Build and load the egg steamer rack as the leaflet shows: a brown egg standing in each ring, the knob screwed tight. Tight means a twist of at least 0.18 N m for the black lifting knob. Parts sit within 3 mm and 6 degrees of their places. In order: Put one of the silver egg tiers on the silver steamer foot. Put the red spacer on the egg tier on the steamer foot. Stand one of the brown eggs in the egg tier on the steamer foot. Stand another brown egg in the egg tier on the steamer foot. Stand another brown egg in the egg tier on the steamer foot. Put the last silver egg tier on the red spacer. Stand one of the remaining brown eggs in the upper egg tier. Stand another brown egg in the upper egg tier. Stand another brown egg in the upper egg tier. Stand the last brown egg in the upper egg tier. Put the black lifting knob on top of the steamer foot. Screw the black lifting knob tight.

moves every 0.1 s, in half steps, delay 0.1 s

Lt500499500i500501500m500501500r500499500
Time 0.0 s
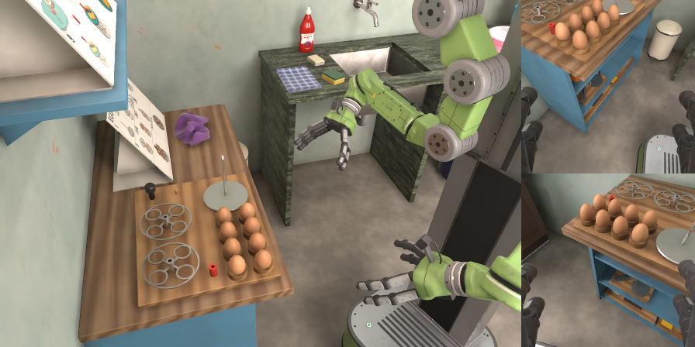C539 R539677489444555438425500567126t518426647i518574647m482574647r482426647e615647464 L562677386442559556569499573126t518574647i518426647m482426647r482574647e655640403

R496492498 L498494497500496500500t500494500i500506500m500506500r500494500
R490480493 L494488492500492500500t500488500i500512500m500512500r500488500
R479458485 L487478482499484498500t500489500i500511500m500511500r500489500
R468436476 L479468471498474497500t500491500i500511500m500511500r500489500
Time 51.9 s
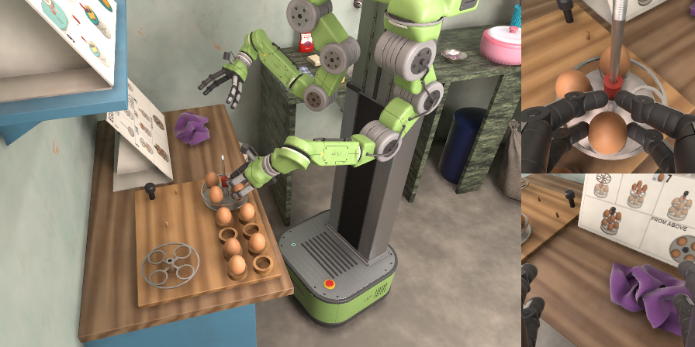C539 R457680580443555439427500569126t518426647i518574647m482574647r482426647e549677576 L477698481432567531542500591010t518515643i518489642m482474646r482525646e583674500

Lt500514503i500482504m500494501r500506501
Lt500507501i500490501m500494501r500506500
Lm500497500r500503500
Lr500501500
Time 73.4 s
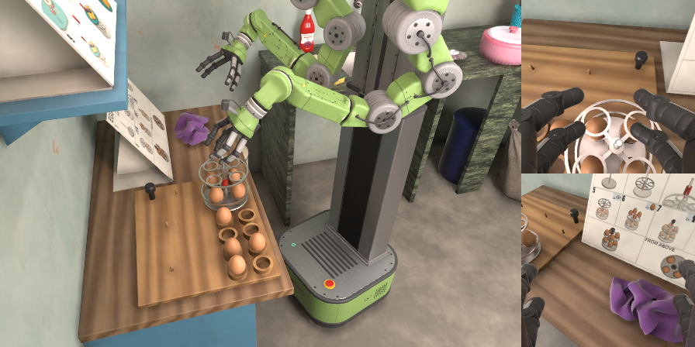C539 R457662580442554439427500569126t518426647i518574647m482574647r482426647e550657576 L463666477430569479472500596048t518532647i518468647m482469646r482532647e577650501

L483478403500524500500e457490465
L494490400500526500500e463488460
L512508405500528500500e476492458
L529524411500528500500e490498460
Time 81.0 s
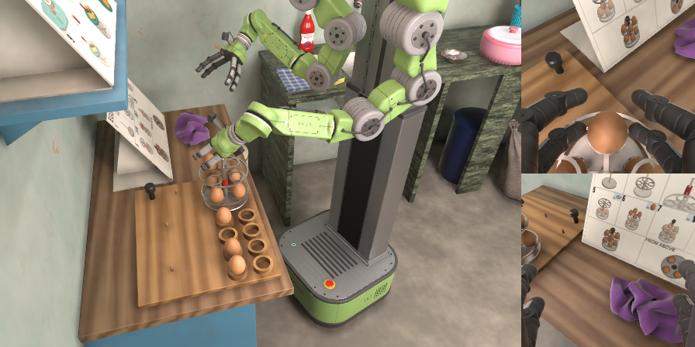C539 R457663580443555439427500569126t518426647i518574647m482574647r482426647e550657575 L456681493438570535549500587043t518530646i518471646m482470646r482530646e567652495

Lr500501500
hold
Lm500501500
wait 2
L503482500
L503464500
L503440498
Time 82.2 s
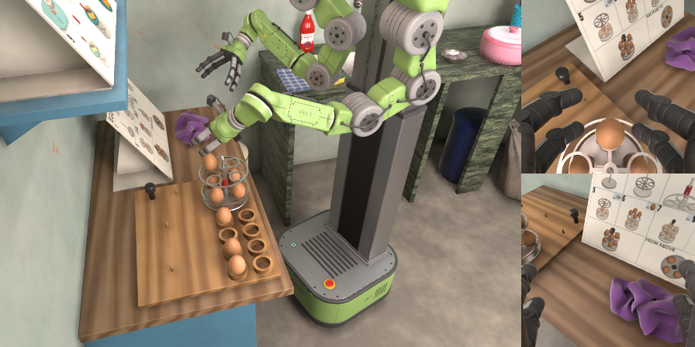C539 R457662580443555439427500569126t518426647i518574647m482574647r482426647e550657575 L458665490439569538553500585048t518532646i518468646m482468646r482532646e564646493

L528522420504536502500
L530548416504536502500
L531560417502536503500
L530566419502538503500
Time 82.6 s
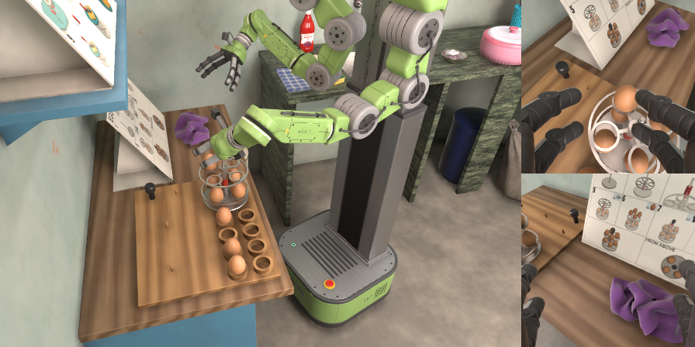C539 R457662580443555439427500569126t518426647i518574647m482574647r482426647e550657575 L463667474450567555573499569049t518532646i518467646m482468646r482532646e557642482

L529568421501538502500
L527568428501536502500
L520570443501532502500
L507560485498524501500
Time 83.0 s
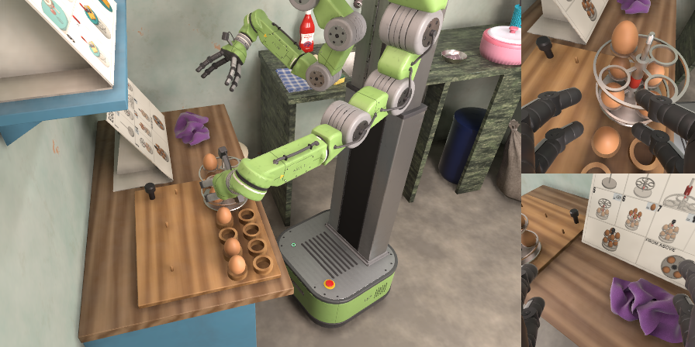C539 R457662580442555439427500569126t518426647i518574647m482574647r482426647e550657575 L470682457466564569589499545049t518532646i518467646m482468646r482532646e548638466

L492546526498514501500
L488528538
L493512530497500500500
L497504517
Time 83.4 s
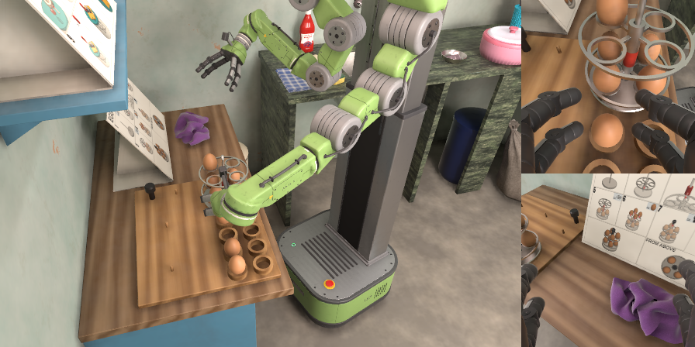C539 R457662580443555439427500569126t518426647i518574647m482574647r482426647e550657575 L469693458475563573594500533049t518532646i518467646m482468646r482532646e542638462

hold
hold
hold
L501508502
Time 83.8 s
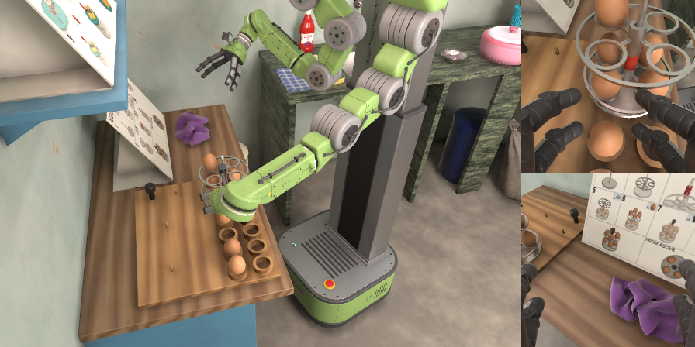C539 R457662580443555439427500569126t518426647i518574647m482574647r482426647e550657575 L469694460475564573594500533049t518532646i518467646m482468646r482532646e543639464

L501518502
L501528502
L500532500
L502528499
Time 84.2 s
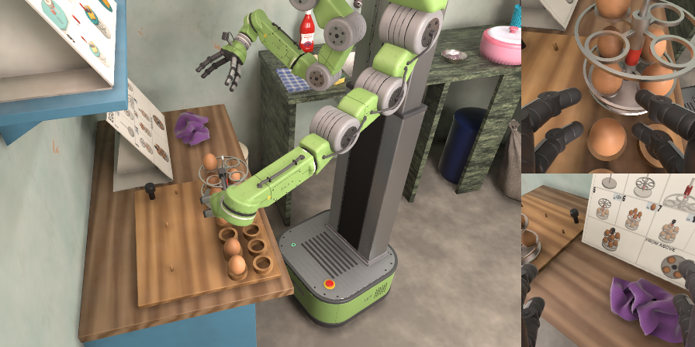C539 R457662580443555439427500569126t518426647i518574647m482574647r482426647e550657575 L469698460475564573594500533049t518532646i518467646m482468646r482532646e542640463

L502518499t500498500i500502500m500502500r500498500
L501508502t500492500i500507500m500508500r500492500
L501502502498500501500t500488500i500511500m500511500r500488500
Lt500489500i500511500m500511500r500488500
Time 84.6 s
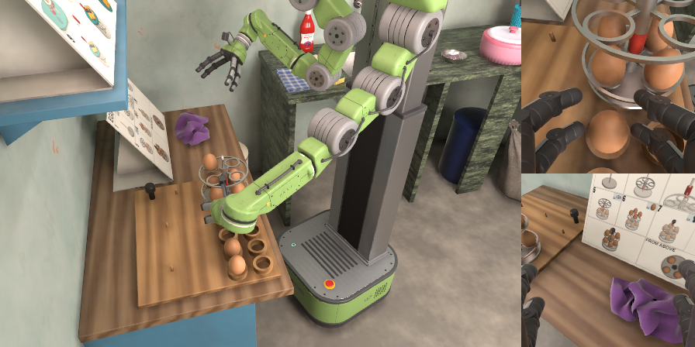C539 R457662580443555439427500569126t518426647i518574647m482574647r482426647e550657575 L468702460475564573594500533040t518527646i518471646m482472646r482528647e541640462

Lt500496500i500510500m500499500r500502499
Lt500496500i500504501r500502499
Li500503500
Lt500497499i500503499m500508499r500491499
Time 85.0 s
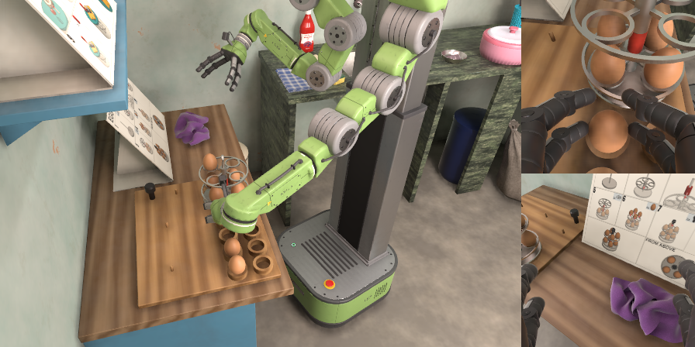C539 R457662580443555439427500569126t518426647i518574647m482574647r482426647e550657575 L469703460474564572594500533022t518519646i518481646m482473647r482529647e541640462

Lt500494497i500510496m500515496r500483496
Lt500490495i500516493m500521493r500477493
Lt500491496m500521493r500477493
Lt500495498
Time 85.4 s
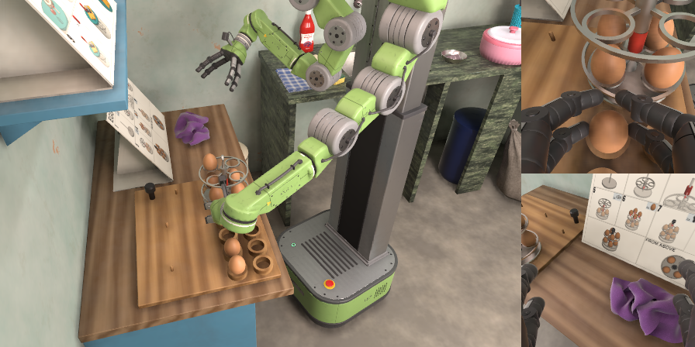C539 R457662580443555439427500569126t518426647i518574647m482574647r482426647e550657575 L469703460475564572594500533005t518512643i518491643m482475646r482527647e541641463

Li500503499m500521493
hold
L501490502
L501476502
L500456500500502500500
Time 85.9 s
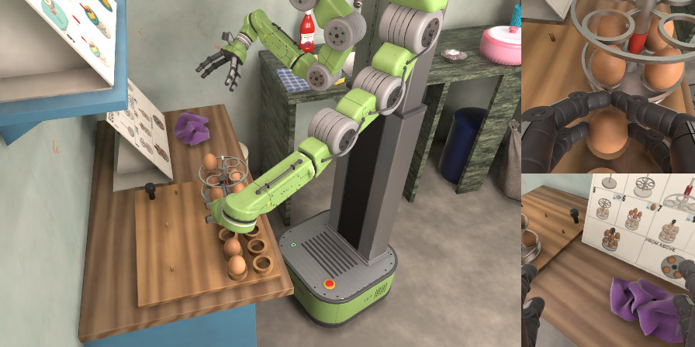C539 R457662580443555439427500569126t518426647i518574647m482574647r482426647e550657575 L468701460475564572594500533000t518508642i518495641m482475646r482526646e542640463

L496432498500508500500
L492414493500516500500
L488402491500522500500r500478493e459428475
Re500498500 L485396493500526500500e452424476
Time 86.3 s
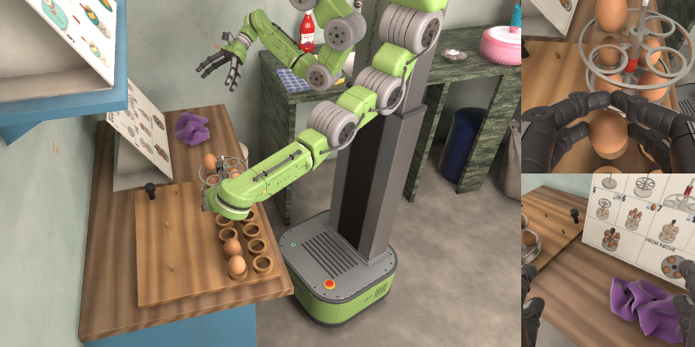C539 R457662580442555439427500569126t518426647i518574647m482574647r482426647e550657575 L467689459479564573596500528000t518508642i518495641m482475646r482526646e539633462

L482394503500528500500e450416480
Re498506501 L484418529502526499500e456440498
L487460564500524500500e470478527
L492500580500516500500e487512539
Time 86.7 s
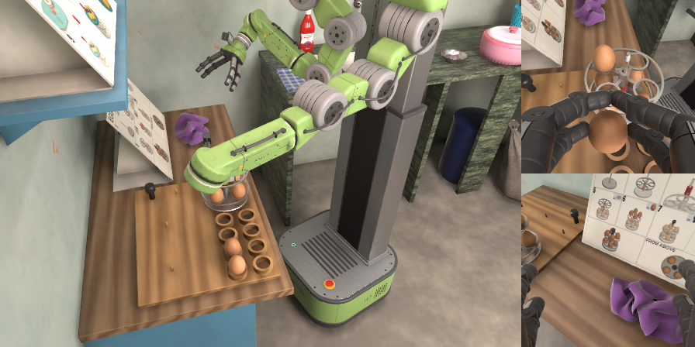C539 R457662580443555439427500569126t518426647i518574647m482574647r482426647e550657575 L464668460493564576600500509000t518508642i518495641m482475646r482526646e530618459

L497520574500508500500e500530540
L503528555
L502522533
L502512516
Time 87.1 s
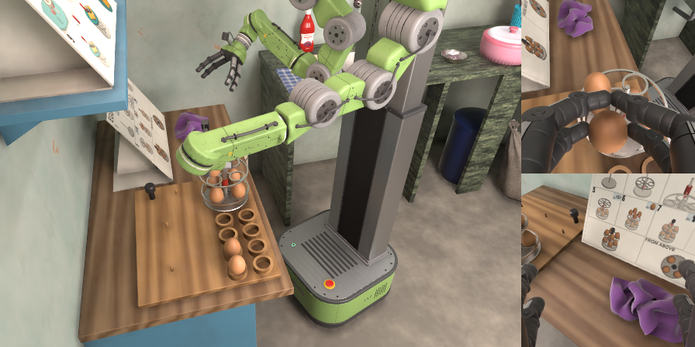C539 R457663580443555439427500569126t518426647i518574647m482574647r482426647e550656575 L463672476499565576600500501000t518508642i518495641m482475646r482526646e530625468

L502504506
hold
hold
hold
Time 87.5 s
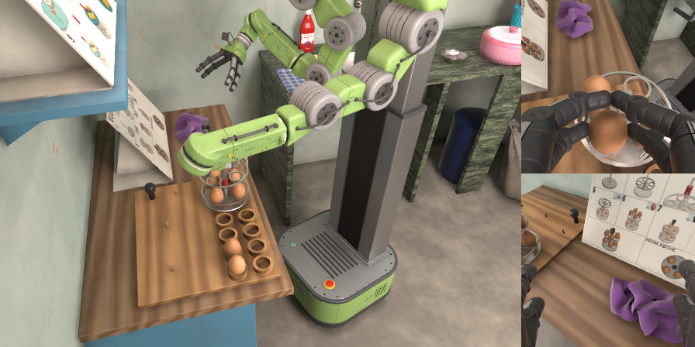C539 R457663580443555439427500569126t518426647i518574647m482574647r482426647e550656575 L463673478499564576600500501000t518508642i518495641m482475646r482526646e530625469

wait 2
L504496502
hold
L503498500
hold
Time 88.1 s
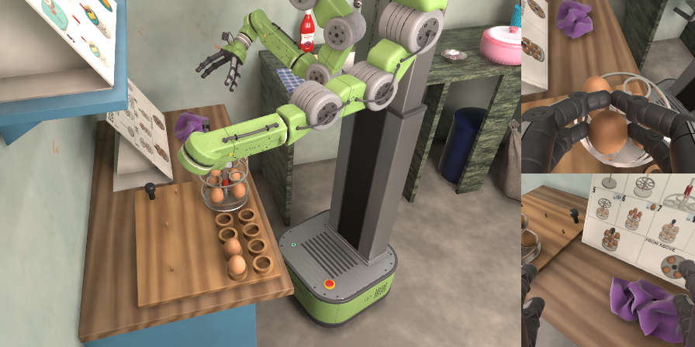C539 R457662580443555439427500569126t518426647i518574647m482574647r482426647e550656575 L463673478499564576600500501000t518508642i518495641m482475646r482526646e530625469

hold
hold
L503508500
L503518500500498500500
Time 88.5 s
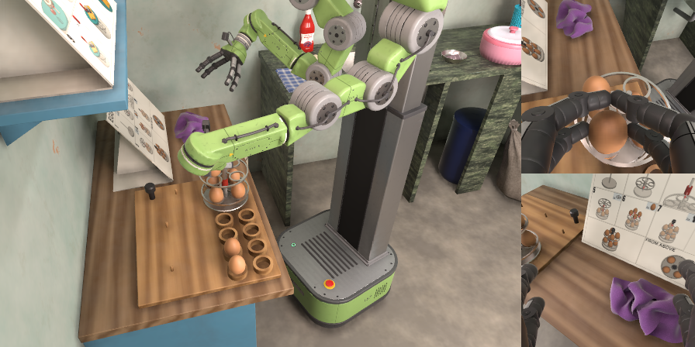C539 R457662580443555439427500569126t518426647i518574647m482574647r482426647e550656575 L463673478499564576600500501000t518508642i518495641m482475646r482526646e530625469

L502526499
L502528499
L502522499
L503516500i500502499
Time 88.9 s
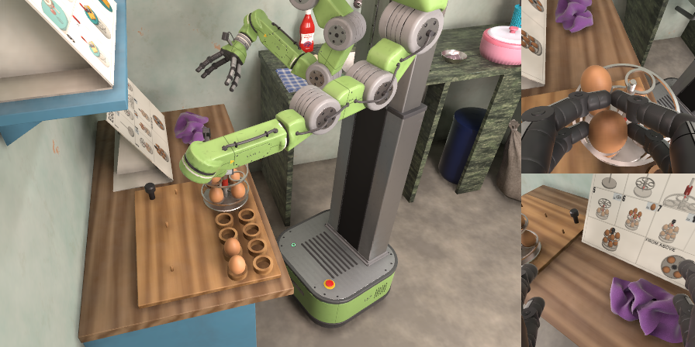C539 R457662580443555439427500569126t518426647i518574647m482574647r482426647e550656575 L463679477499564577600500502000t518508642i518495641m482475646r482526646e530628468

L503508500t500504502i500495502m500515496r500484496
Lt500515504i500483505m500503499r500496499
Lt500521504i500475505m500495500r500504500
Lt500517502i500479503m500494500r500505500
